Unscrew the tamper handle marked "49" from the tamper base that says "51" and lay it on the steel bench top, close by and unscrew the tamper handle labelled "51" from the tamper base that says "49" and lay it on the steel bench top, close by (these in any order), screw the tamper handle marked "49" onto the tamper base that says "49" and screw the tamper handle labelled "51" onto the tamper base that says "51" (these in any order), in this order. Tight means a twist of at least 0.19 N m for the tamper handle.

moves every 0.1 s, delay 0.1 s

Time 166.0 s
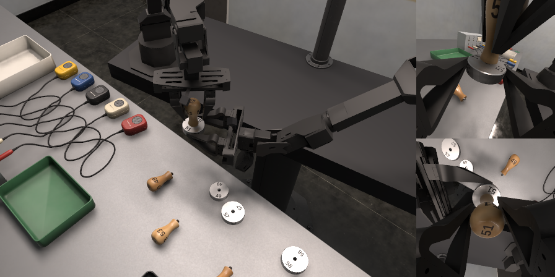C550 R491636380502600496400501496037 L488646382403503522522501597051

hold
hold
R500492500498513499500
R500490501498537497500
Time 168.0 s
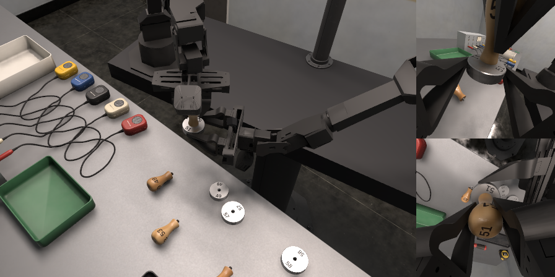C550 R490637380501600495597498476026 L488646383403504522522500597051

R502487501499579494500
R503487501499579494500
R503486500499579494500
R503486500498579494500
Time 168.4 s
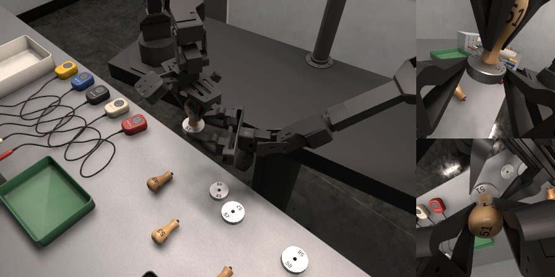C550 R490637381501600496552496415026 L488646383403503522522501597051

R503486499498579494500
R502486499498579494500
R502486499498579494500
R502486499497578494500
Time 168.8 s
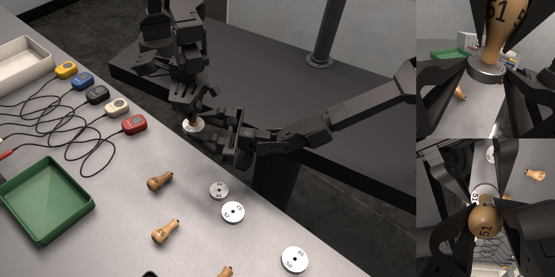C550 R490637381501600496456497410026 L488646383403503522523502597051

R502486499497565494500
R502486499497542496500
hold
hold
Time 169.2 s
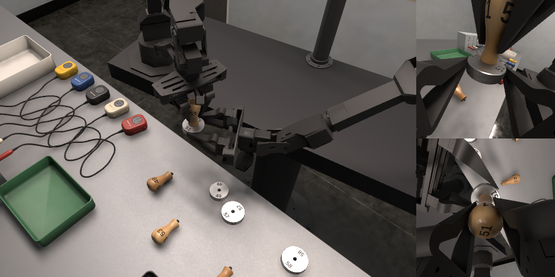C550 R490637380501600496414499448026 L488646383403503522522501597051

R502486500496502498511
hold
hold
hold
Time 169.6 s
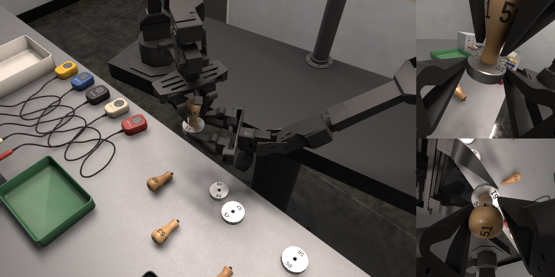C550 R491637380501600496414499450037 L488646383403503522522501597051

R501486501497496499500
R500486502496475500500
R499485503496451502500
R498484503495432503500
R498482503494424504500
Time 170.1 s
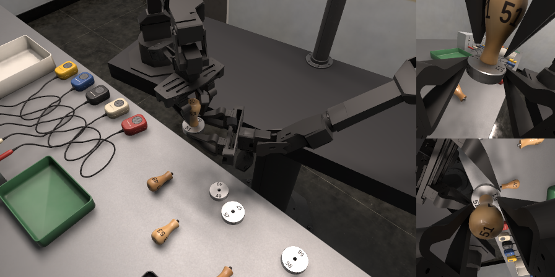C550 R491637380502600496433498426037 L488646383403503522522501597051

R498481502494421504500
R498480501494421503500
R498480501494421503500
R498480501494421503500
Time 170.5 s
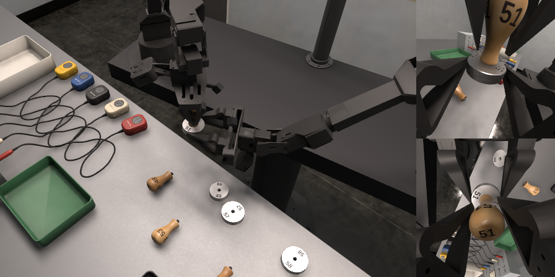C550 R490637381501600496526496404037 L488646383403503522522501597051

R498480502494421503500
R498480502494420503500
R498480502494420503500
R498480502494421504500
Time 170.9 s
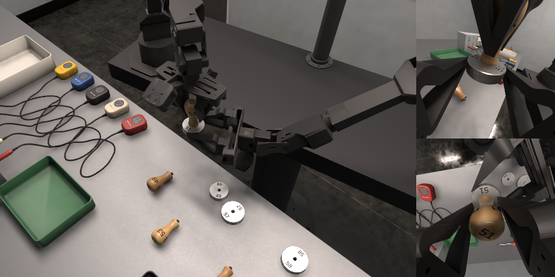C550 R490638381501600496587497450037 L488646383403503522522501597051

R498480502494421504500
R498479502494421504500
R499480502494421503500
R499480502494421503500
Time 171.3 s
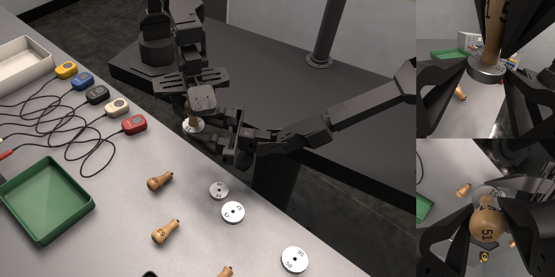C550 R490638381501600496588501547037 L488646383403503522522501597051

R499480502494421503500
R499480502494421503500
R499479501494422503500
R499479501494422503500
